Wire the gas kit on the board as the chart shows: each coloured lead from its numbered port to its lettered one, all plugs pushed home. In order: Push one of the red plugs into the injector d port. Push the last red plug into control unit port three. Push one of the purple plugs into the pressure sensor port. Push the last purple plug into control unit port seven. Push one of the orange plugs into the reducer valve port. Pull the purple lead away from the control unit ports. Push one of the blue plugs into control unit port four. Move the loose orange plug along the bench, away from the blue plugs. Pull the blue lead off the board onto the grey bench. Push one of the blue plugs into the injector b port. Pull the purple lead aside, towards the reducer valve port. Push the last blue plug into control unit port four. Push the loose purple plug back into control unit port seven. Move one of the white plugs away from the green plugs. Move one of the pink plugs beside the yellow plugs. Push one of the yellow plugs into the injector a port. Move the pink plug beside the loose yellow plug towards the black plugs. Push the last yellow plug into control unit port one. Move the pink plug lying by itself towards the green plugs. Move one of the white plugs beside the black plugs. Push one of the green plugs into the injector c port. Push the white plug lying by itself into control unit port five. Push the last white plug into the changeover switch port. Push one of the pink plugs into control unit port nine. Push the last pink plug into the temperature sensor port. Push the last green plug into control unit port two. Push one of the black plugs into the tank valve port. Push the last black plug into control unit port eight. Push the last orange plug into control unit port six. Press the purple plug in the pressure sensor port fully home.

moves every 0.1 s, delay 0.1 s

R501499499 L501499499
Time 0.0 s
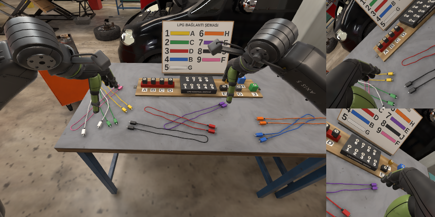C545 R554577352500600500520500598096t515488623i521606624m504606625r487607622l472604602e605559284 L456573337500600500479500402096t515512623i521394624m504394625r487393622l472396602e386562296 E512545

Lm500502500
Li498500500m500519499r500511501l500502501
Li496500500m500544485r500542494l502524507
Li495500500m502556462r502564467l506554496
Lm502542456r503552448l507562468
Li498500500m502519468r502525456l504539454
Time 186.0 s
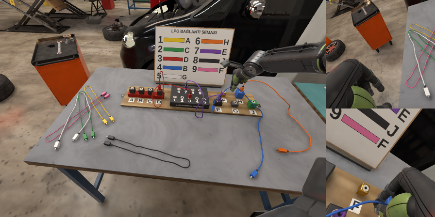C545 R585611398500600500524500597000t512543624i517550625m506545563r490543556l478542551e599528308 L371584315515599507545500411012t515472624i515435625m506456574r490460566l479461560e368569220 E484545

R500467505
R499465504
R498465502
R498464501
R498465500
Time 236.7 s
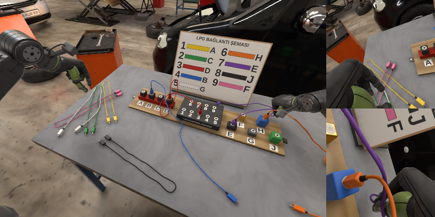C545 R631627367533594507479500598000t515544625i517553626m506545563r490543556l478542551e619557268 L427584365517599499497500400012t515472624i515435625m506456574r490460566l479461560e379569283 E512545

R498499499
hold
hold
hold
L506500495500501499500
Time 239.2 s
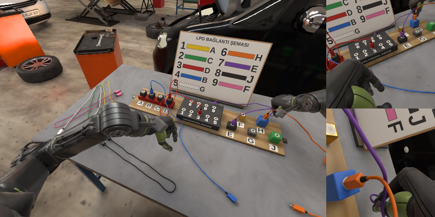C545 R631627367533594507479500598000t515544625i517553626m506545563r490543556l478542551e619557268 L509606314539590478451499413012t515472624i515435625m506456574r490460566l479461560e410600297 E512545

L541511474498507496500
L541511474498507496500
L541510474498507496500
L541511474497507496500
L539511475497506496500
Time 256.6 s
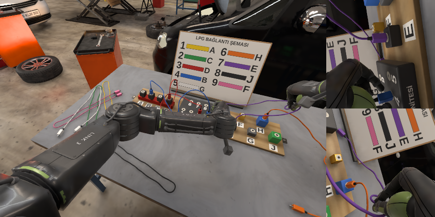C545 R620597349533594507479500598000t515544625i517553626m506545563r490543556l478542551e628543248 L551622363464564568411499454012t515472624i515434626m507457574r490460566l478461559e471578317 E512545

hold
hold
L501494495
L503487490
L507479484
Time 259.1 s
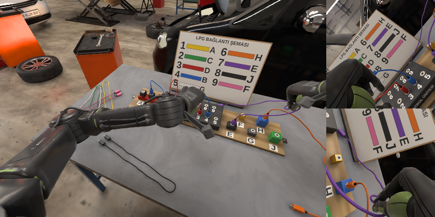C545 R620597349533594507479500598000t515544625i517553626m506545563r490543556l478542551e628543248 L527596347517589541442543430012t515472624i515434626m507457574r490460566l478461559e431586316 E512545

L490498499500495491500
L495499499
L498499500500499498500
L499499499
L499499499500500500500
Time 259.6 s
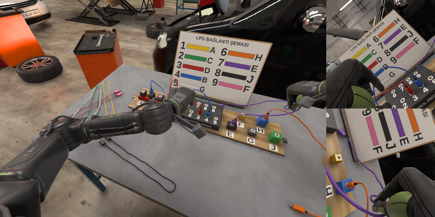C545 R620597349533594507479500598000t515544625i517553626m506545563r490543556l478542551e628543249 L523595347526587543454550427012t515472624i515434626m507457574r490460566l478461559e425590312 E512545

R497498499
R495498501500499500500 B500499498
R490498505 B500497495
R486499509500498500500 L499499499 B500494491
R481499511500497500500 B500492488
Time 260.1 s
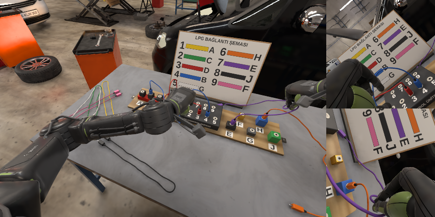C545 R618596350533594507478500598000t515544625i517553626m506545563r490543556l478542551e628543250 L523595347526587543454550426012t515472624i515434626m507457574r490460566l478461559e426590312 E512545

R477499513500497500500e492496518 B499491485
R473499516500497500500e489494523 B499489482
R469498517501496500500e488494523 B499488480
R466498517501495500500e487498524 B500487479
R466498518500495500500e485498525 B500487479
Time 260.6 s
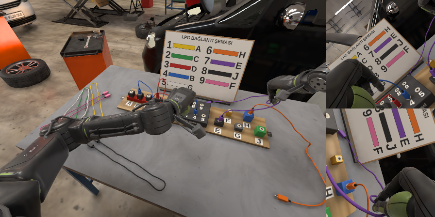C545 R605597358532594509472500596000t515544625i517553626m506545563r490543556l478542551e623541260 L523595346526587543454550426012t515472624i515434626m507457574r490460566l478461559e426590312 E512545

R466499518500496500500 B499487479
R466499516500496500500 B499487479
R468498513501496500500 B499488480
R472498511501497500500 B499489482
R475498510500497500500 B500491485
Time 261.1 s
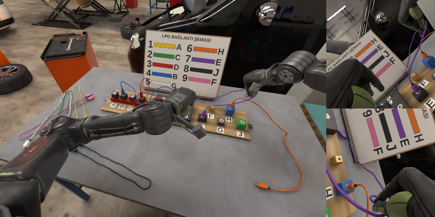C545 R587597367532594512464500593000t515544625i517553626m506545563r490543556l478542551e615540272 L523595346526587543454550426012t515472624i515434626m507457574r490460566l478461559e425590312 E512545

R479498508500497500500 B500493488
R485499505 B500495492
R491499502 B500497495
hold
hold
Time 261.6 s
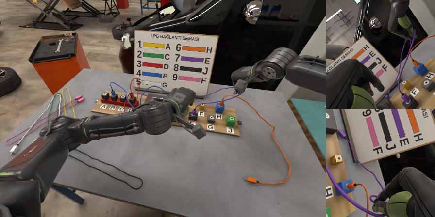C545 R578596372531594513461500592000t515544625i517553626m506545563r490543556l478542551e610541277 L523595346526587543454550426012t515472624i515434626m507457574r490460566l478461559e425590312 E512545

hold
R499499499
hold
hold
L503500505t500504500i500496500
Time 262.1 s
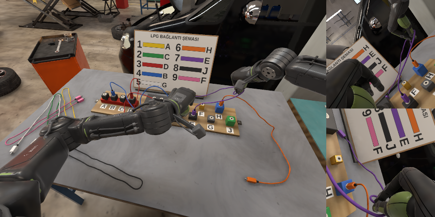C545 R578597372531594513461500592000t515544625i517553626m506545563r490543556l478542551e610541278 L523595346526587543454550426012t515472624i515434626m507457574r490460566l478461559e426590312 E512545

L508501513t500505500i500495500
L516503524
L523506533501500499500
L526506538e524496507
L527506540e527493508
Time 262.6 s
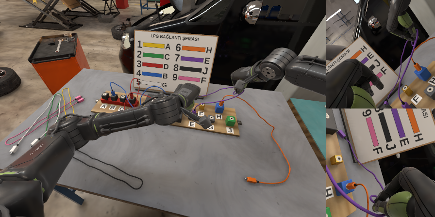C545 R578596372531594513461500592000t515544625i517553626m506545563r490543556l478542551e610541278 L530597356526587543454550427019t515477624i515429626m507457574r490460566l478461559e432590314 E512545

L528506541501500499500e530493507
L528507541502500499500e532493506
L527506540
L526506539
L522508533
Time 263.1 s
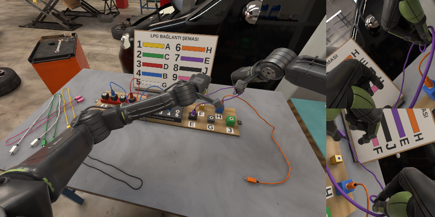C545 R578597372531594513461500592000t515544625i517553626m506545563r490543556l478542551e610541277 L545601379527586543454551427019t515477624i515429626m507457574r490460566l478461559e448586317 E512545

L516513525502500499500
L510519517
L505524511
L503521506
L502514503
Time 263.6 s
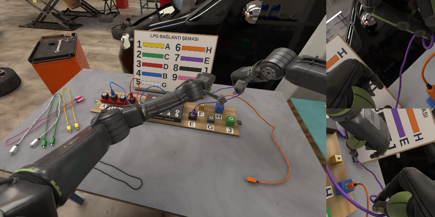C545 R578596371531594513461500592000t515544625i517553626m506545563r490543556l478542551e610541277 L554610392527585545455552428019t515477624i515429626m507457574r490460566l478461559e461585316 E512545

L500506501
hold
L498499499
L498499499
L499500500
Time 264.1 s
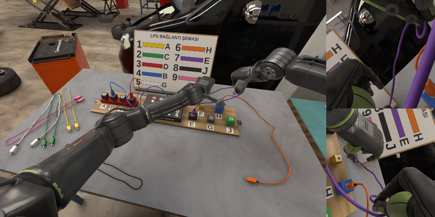C545 R578596371531594513461500592000t515544625i517553626m506545563r490543556l478542551e610541277 L555615393527585545455553428019t515477624i515429626m507457574r490460566l478461559e463586315 E512545

L501505503
L503510505
L504513507
L504514507e516492499
L503514507e516490499
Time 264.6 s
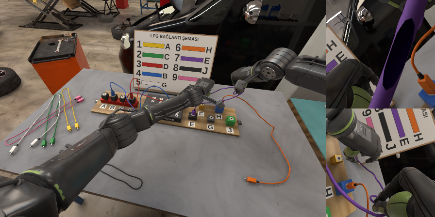C545 R578596371531594513461500592000t515544625i517553626m506545563r490543556l478542551e610541277 L556619396527585545455553428019t515477624i515429626m507457574r490460566l478461559e467586314 E512545

L502511507e517491498
L501506503
hold
L499499498
Lt500495500i500506500
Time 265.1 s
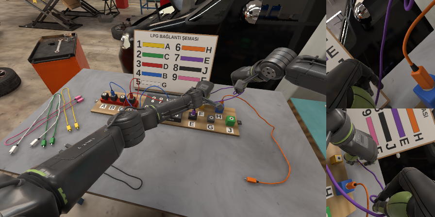C545 R578596371531594513461500592000t515544625i517553626m506545563r490543556l478542551e610540277 L558624399527585545455553428019t515477624i515429626m507457574r490460566l478461559e473583313 E512545

hold
Li500506500
Lt500496500i500506500
Lt500497500i500506500
Lt500497500i501506500
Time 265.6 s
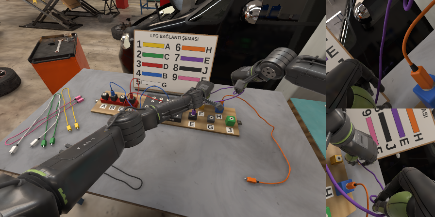C545 R578596371531594513461500592000t515544625i517553626m506545563r490543556l478542551e610540277 L558624399527585545455553428010t515471624i515437626m507457574r490460566l478461559e473583313 E512545

Lt500496500i501506500
Li501506500
Lt500496500i501506500
Lt500496500i501506499
Lt500496500
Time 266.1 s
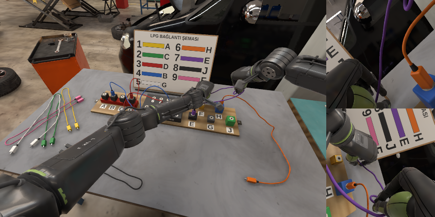C545 R578596371531594513461500592000t515544625i517553626m506545563r490543556l478542551e610540277 L558624399527585545455553428000t515466624i517446626m507457574r490460566l478461559e473583313 E512545

Lt500496500
Lt500496500
Lt500496500
Lt500495500
hold
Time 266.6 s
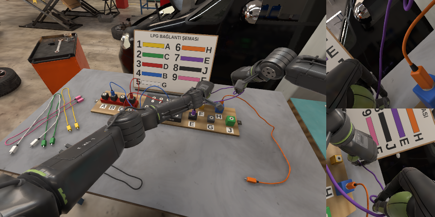C545 R578596371531594513461500592000t515544625i517553626m506545563r490543556l478542551e610540277 L558624399527585545455553428000t515461625i517448625m507457574r490460566l478461559e473583313 E512545

Lt501492497i501508497r500500499l500500499
Lt502482492i503519492m500500497r500500497l500500497
Lt503472486i505529485l501500497
Lt504471485i506530484m500500497r500500497
L498498498m500500497r500500497l501499498
Lm500500497l501499498
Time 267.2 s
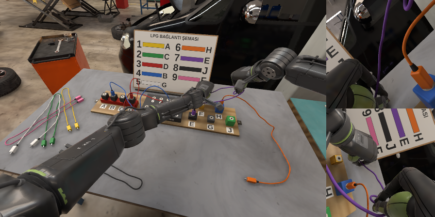C545 R578596371531594513461500592000t515544625i517553626m506545563r490543556l478542551e610540277 L558624399527585545455553428000t514458624i517450625m507457571r490460563l479461557e473583313 E512545

Lm500500497r500500497l500500498
L499499498t506472486m500500497r500500497l500500498
Lm500500497l500500498
L498494497m500500497r500499497l500499498
L496487494m500500497l500499498e489494506
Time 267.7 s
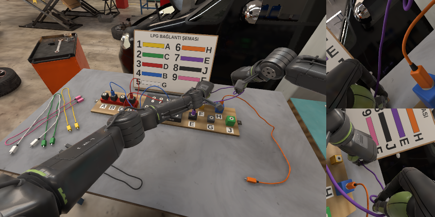C545 R578596371531594513461500592000t515544625i517553626m506545563r490543556l478542551e610540277 L558624398527585545455553428000t513458623i517451625m507457566r490460559l479460553e473583313 E512545

L494482492m500499498e483491509
L493481491r500499499l500499499e483492508
L495486492m500499499
L497492496r500498499
hold
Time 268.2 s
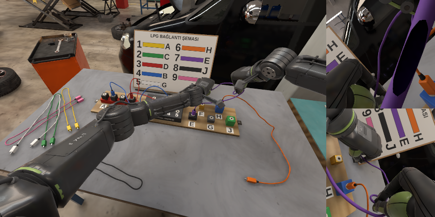C545 R578596371531594513461500592000t515544625i517553626m506545563r490543556l478542551e610541277 L556617395527585545455553428000t513458623i517451625m507456563r490458556l478458551e465581317 E512545

hold
hold
Lr499500500
R499498500 L497497498
R501498506 L491490497
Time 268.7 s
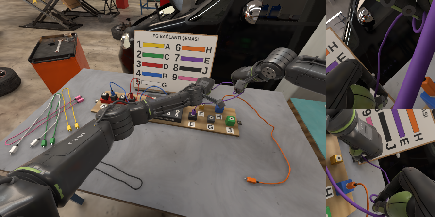C545 R578597371531594513461500592000t515544625i517553626m506545563r490543556l478542551e610541277 L556617395527585545455553428000t513458623i517451625m507455563r490457556l478458551e464581317 E512545

R503498512 L485483495
R504499518500501501500 L481479494
R505501521500503502500 L482480494
R507506521499506503500 L489488496
R508512521498508505500
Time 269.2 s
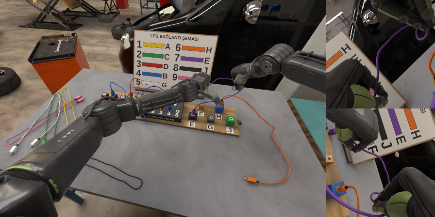C545 R581597379530595512463500593000t515544625i517553626m506545563r490543556l478542551e606542282 L549609393527585545455553428000t513458623i517451625m507455563r490457556l478458551e454579320 E512545

R507517518498509507500 L500499499
R506521514499509507500
R504525510499508506500 L499498499
R502529506499506504500
R501531503500505503500e489518507
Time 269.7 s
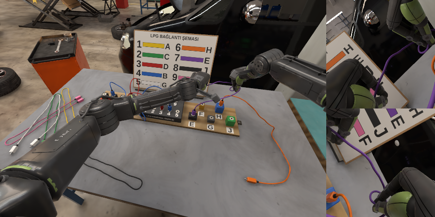C545 R584608388520598504478500597000t514543625i517553626m506545563r490543556l478542551e597551289 L548608392527585545455553428000t513458623i517451625m507455563r490457556l478458551e453578320 E512545

R501532501500504503500e490517505
R500530501500503502500
R500527500500503502500
R501522500
R501516500500502501500
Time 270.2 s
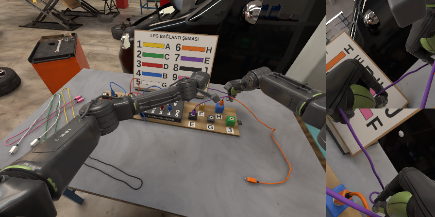C545 R584625390515599502485500599000t514543625i517553626m506545563r490543556l478542551e593560291 L548608393527585545455553428000t513458623i517451625m507455563r490457556l478458551e454578320 E512545

R500508499
hold
hold
hold
hold
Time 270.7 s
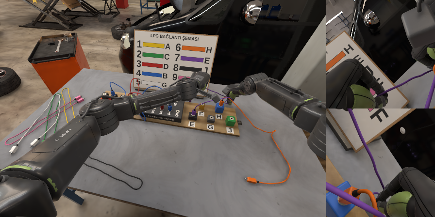C545 R585629390514599502486500599000t514543625i517553626m506545563r490543556l478542551e591563292 L548608393527585545455553428000t513458623i517450625m507455563r490457556l478458551e454578320 E512545

Ri506467482
Rt503524489i504476488m500500502r500499502l500499501
Rt502505496i501494496m500499507r500499504l501498503
R499499498t501491499i499508500m500499507r501497507l500499505
Rt500489499i498510500m500500506r500498508l501499504
